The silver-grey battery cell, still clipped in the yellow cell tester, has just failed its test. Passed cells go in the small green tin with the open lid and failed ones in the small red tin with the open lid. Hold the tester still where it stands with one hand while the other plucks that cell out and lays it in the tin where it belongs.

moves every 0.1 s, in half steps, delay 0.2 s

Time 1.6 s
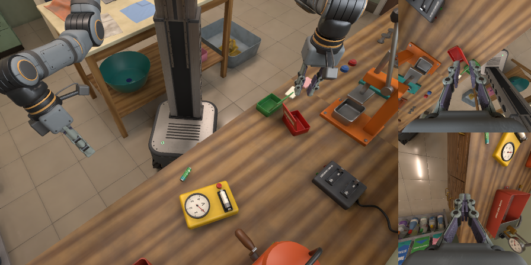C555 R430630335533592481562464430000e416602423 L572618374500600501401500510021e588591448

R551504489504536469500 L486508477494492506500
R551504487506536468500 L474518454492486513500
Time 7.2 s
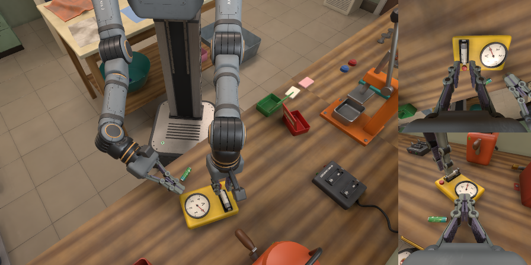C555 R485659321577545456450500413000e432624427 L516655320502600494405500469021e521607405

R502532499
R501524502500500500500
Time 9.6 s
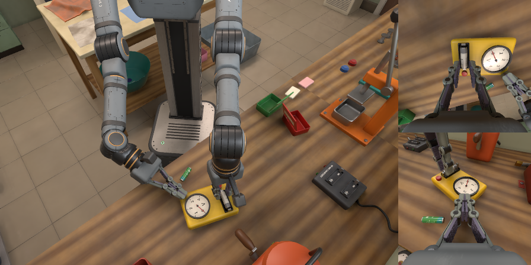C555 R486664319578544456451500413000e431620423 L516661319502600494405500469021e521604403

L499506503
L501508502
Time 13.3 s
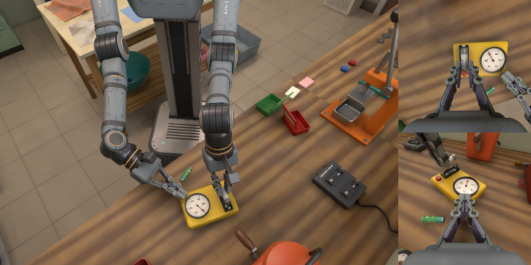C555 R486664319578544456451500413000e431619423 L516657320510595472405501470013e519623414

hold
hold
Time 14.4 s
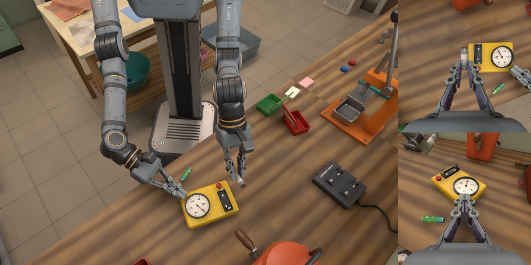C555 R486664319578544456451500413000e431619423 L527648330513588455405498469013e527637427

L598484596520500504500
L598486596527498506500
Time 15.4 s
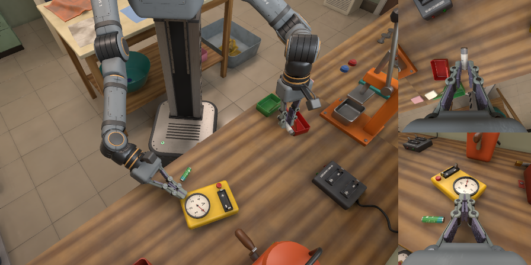C555 R486664319578545456451500413000e430619423 L567643369506599488405502469013e583618448

L567494568532498506500
L551496550
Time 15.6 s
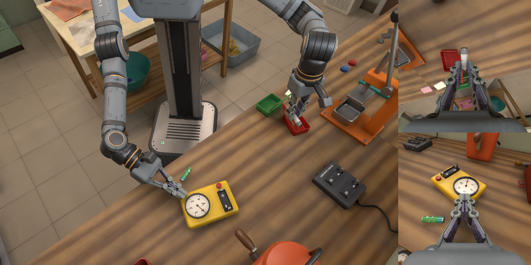C555 R486664319578545456451500413000e430619423 L575643376504600501405504469013e589610451

L533496535
L518496521504500501500
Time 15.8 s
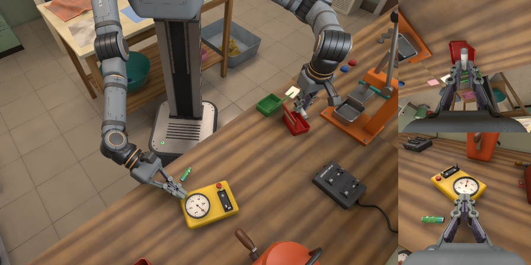C555 R486664319578545456451500413000e430619423 L581643382502599510405505469013e594602455

hold
hold
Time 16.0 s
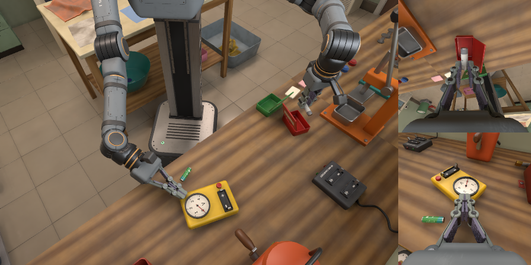C555 R486664319578545456451500413000e430619423 L584643385501599514405506469013e596596457

hold
hold
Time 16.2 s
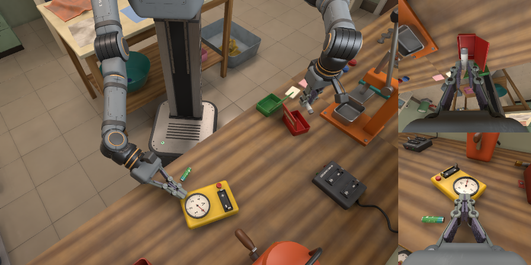C555 R486664319578545455450500413000e430619423 L585643386501599515405505469013e597592458

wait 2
L497498505
hold
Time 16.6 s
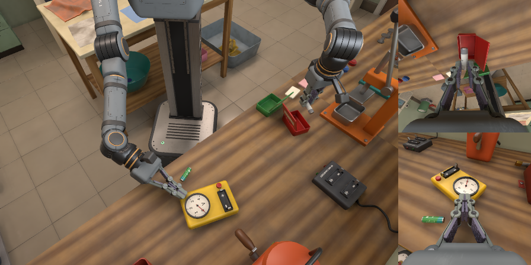C555 R486664319578545456450500413000e430619423 L585642386501599515405505469013e597592458

hold
L499496503
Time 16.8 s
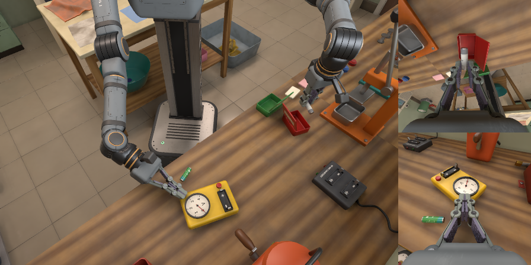C555 R486664319578545456450500413000e430619423 L585642386501599515405505469013e597592458

hold
hold
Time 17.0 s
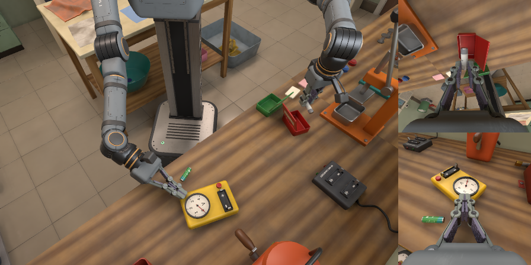C555 R486664319578545456450500413000e430619423 L585642387501599515405505469013e598591458

hold
L497518505499500498500
L496540506
L495568510
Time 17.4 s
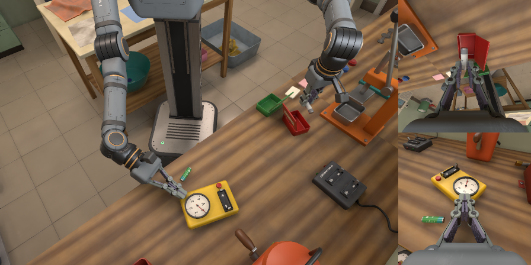C555 R486664319578545456450500413000e430619423 L585642387501599515405505469013e598590458

L494582515499502498500
L495588516
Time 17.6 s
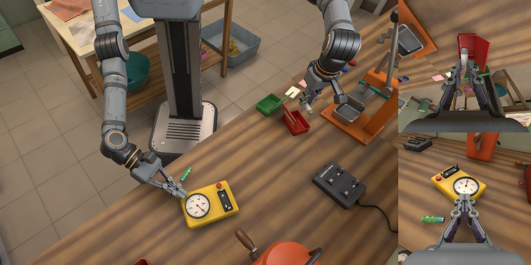C555 R486664319578545456450500413000e430619423 L585645387501599515405506469013e598591458

L495580516
L496566514
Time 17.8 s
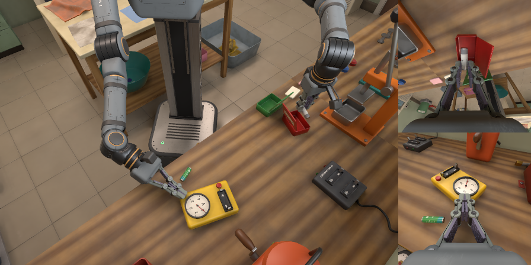C555 R486664319578545456450500413000e431619423 L585652388502599515405506469013e597594459

L497552511
L499536509
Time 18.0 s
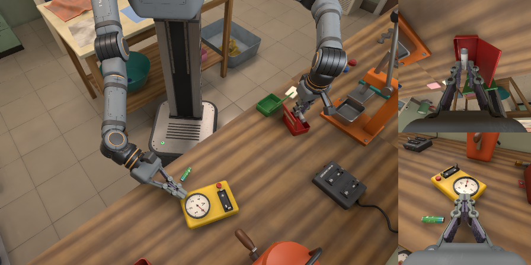C555 R486664319578545456450500413000e430619423 L584659389502599515405507470013e597597460

L497524505
L499512504
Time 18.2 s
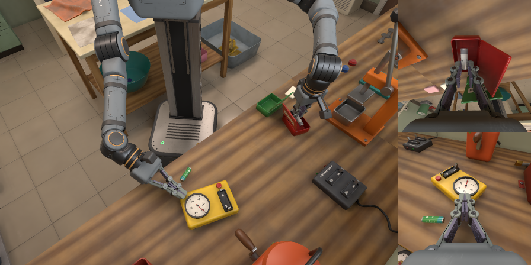C555 R486664319578545456450500413000e430619423 L584664390502599515405507470013e596600461

hold
L499500503
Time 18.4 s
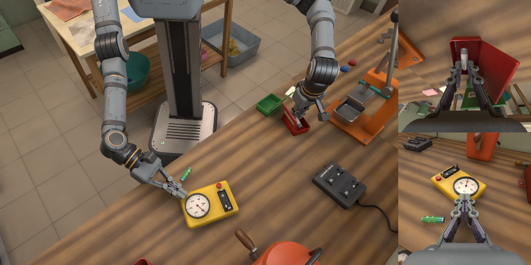C555 R486664319578545455450500413000e430619423 L584666390502599515405507470013e595602462

hold
hold
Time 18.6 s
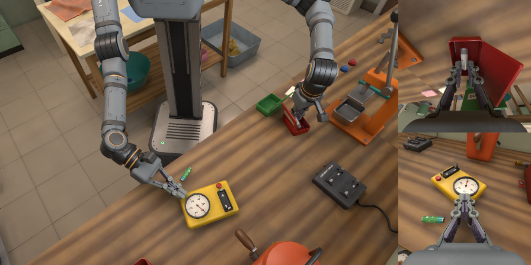C555 R486664319578545455450500413000e430619423 L584667390502599515405506470013e595603462

hold
L499498503500500500510
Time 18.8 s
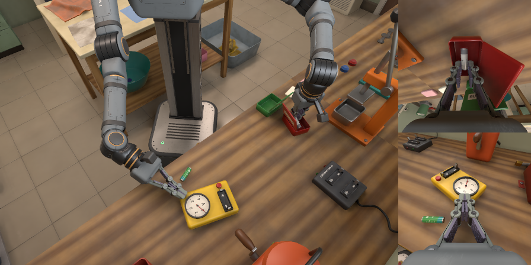C555 R486664319578545455450500413000e430619423 L584667390502599515405507470013e595603462

L499498503500500500505
hold
hold
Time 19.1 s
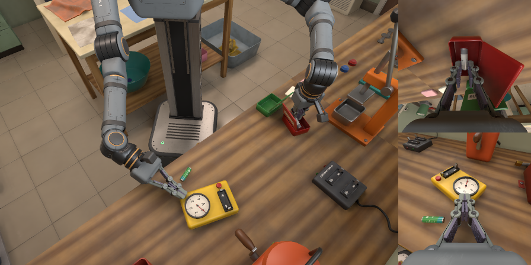C555 R486664319578545455450500413000e430619423 L584667390502599515405507470013e595603462

hold
hold
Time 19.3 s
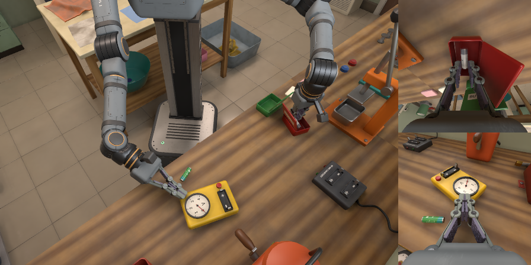C555 R486664319578545455450500413000e430619423 L584667390502599515405506470018e595603462

R499502504 L500490500
R499492504 L499478498
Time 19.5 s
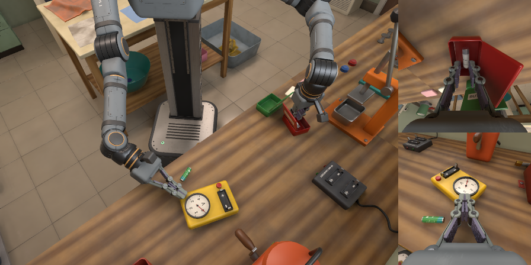C555 R486664319578545455450500413000e430619423 L584667390502599515405506470018e595603462

R496474508 L500456494
R489450510 L501432491
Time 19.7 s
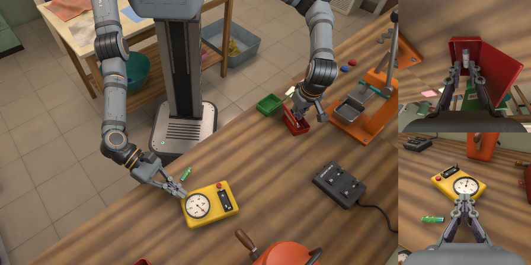C555 R486664319578545456450500413000e430619423 L584667390502599515405506470018e595603462

R479430518500500500530 L501406489
R464424525 L503388489
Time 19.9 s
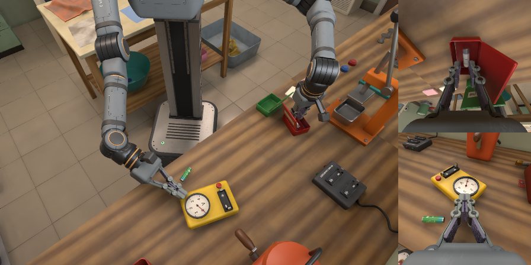C555 R486664319577546456451500413000e431620424 L584665389502599515405507470018e596601461

R455428530500500500540 L503384489500500500532
R447438530499500498540 L503390489
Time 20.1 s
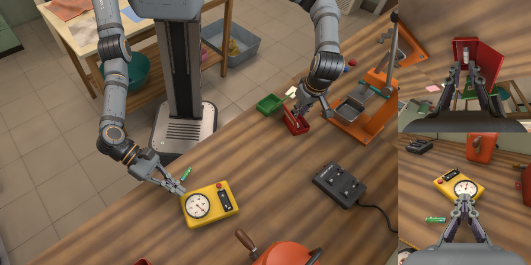C555 R485659320577546456450500413000e431623426 L584658388502599515405507470018e597597460

R453450529499500498534 L501410491
R463464523 L500434494
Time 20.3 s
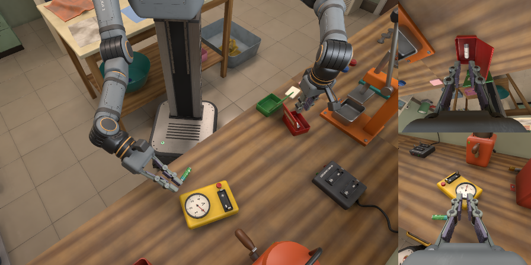C555 R481652322577546456450500413016e431627429 L585649387502599515405507470019e597593459

R476478516 L499460498
R486488509500498500500
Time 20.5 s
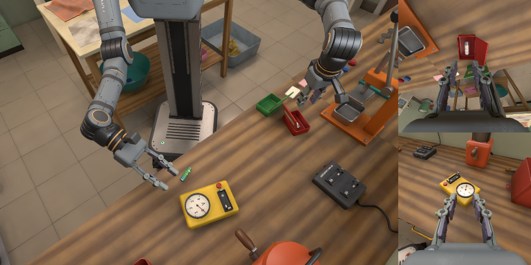C555 R477648325577546455450500413044e430630431 L585640385502599515405507470040e597594457

hold
hold
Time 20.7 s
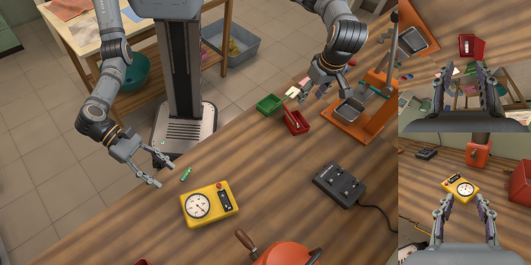C555 R475646326577546455450500413050e429631432 L585636385502599515405506470050e596596455

hold
R499498504
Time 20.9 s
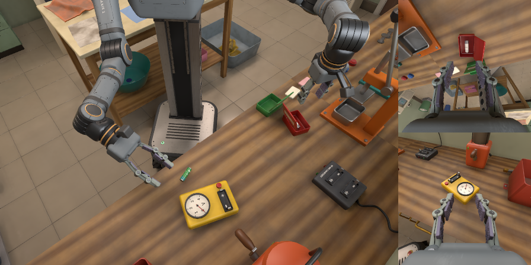C555 R474645326577546456450500413050e429631432 L585635384502599515405507470050e595597455

hold
hold
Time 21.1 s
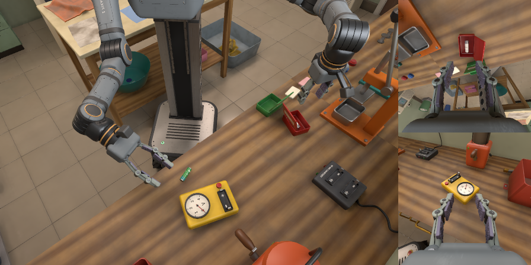C555 R474645326577546456451500413050e429631432 L585635384502599515405507470050e595597455

hold
hold
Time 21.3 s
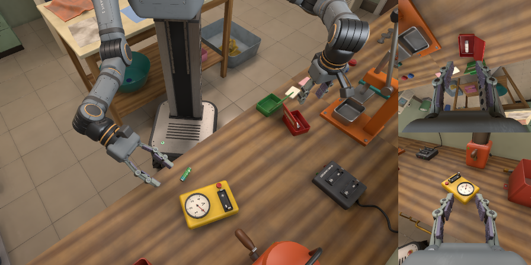C555 R474645326577546456451500413050e429631432 L585635384502599515405507470050e595597455

hold
hold
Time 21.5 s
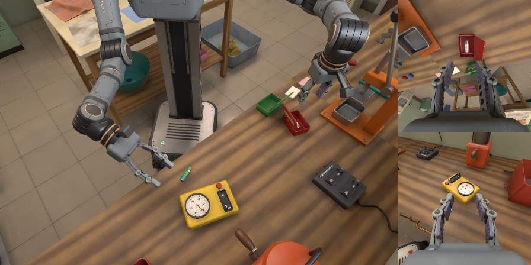C555 R474645326577546456451500413050e429631432 L585635384502599515405507470050e595597455

hold
hold
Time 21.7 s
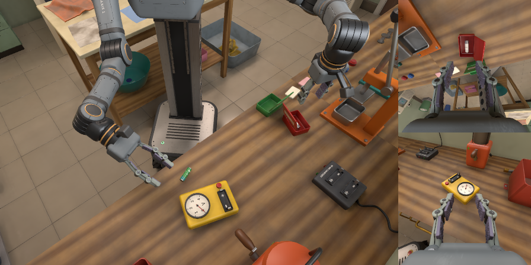C555 R474646326577546456451500413050e429631432 L585636384502599515405507470050e595597455

done
